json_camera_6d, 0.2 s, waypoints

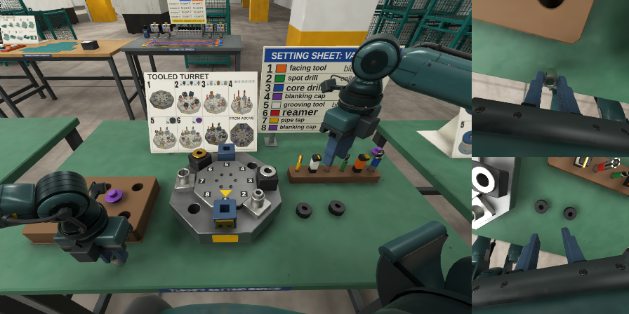R 226 -2 461, 0 77 64, 85 -34 40, 36. L -265 219 445, 0 76 65, 100 -1 2, 23. Base. Head -22 40. Camera 508, 0 -76 -64
{"right": {"position": [0.226, -0.002, 0.461], "rotation": [-0.522, -0.546, 0.655, 0.853, -0.337, 0.399], "gripper": 0.036}, "left": {"position": [-0.265, 0.219, 0.445], "rotation": [-0.024, -0.648, 0.762, 1.000, -0.014, 0.020], "gripper": 0.023}, "base": [0.000, 0.000, 0.000], "head": [-0.382, 0.701]}

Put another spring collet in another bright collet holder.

{"right": {"position": [0.227, -0.002, 0.461], "rotation": [-0.522, -0.547, 0.654, 0.853, -0.331, 0.405], "gripper": 0.037}, "left": {"position": [-0.208, 0.101, 0.457], "rotation": [-0.021, -0.641, 0.768, 1.000, -0.010, 0.018], "gripper": 0.000}, "base": [0.000, 0.000, -0.001], "head": [-0.370, 0.693]}
